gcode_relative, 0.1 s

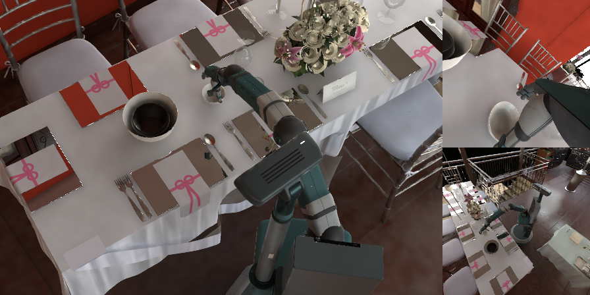R 641 423 80, 0 0 -100, 82 57 0, 96, tips 15 -13 123, 21 107 124, 4 108 125. Camera -721 308 1999, 50 2 -86, 12 -99 4

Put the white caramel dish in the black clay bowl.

G91 G1 X0.7 Y0.0 Z-1.2
